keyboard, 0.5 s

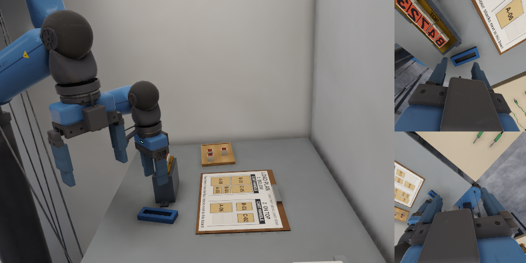R -203 263 548, 0 100 0, -70 0 -71, 94. L -152 442 831, 0 100 0, 61 0 -79, 60. Base. Camera 557, -3 36 93, 100 9 0

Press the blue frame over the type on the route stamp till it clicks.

L> a6 f62 s29 e47
